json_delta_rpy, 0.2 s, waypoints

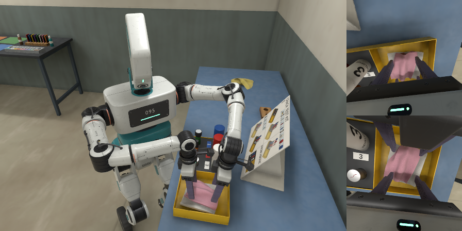R 471 36 64, 8 9 -99, 76 -65 0, 77. L 530 108 65, -10 -12 -99, 77 -64 0, 78. Base. Camera 1004 -342 888, -72 39 -57, 49 87 -1

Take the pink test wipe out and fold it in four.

{"right": {"position": {"x": 0.0, "y": -1.0, "z": 22.0}, "rotation": {"roll": -0.1, "pitch": 0.0, "yaw": 0.1}}, "left": {"position": {"x": 1.0, "y": 0.0, "z": 23.0}, "rotation": {"roll": 0.1, "pitch": 0.0, "yaw": 0.0}}, "base": {"forward": -0.1, "left": 0.0, "turn_left": 0.0}}
